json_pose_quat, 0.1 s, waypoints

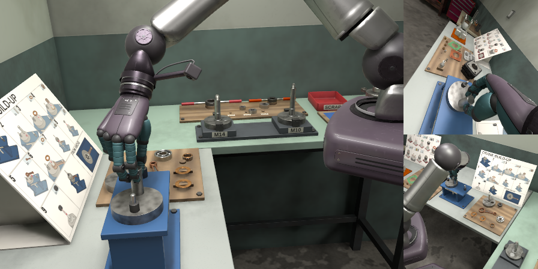R 409 408 168, 0 3 -100, -27 96 3, 15, tips 15 30 124, 23 61 125, 7 60 125, -10 43 56, -22 42 51. Base. Camera -17 837 491, 50 -77 -40, -84 -53 -4
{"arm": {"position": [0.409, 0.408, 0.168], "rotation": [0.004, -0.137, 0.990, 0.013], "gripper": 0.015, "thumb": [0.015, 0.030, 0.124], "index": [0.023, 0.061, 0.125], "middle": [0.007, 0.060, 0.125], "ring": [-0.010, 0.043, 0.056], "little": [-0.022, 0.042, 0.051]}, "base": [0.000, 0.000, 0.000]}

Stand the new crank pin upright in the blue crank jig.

{"arm": {"position": [0.409, 0.409, 0.168], "gripper": 0.001, "thumb": [0.016, 0.032, 0.124], "index": [0.023, 0.060, 0.125], "ring": [-0.010, 0.043, 0.055], "little": [-0.021, 0.042, 0.051]}}
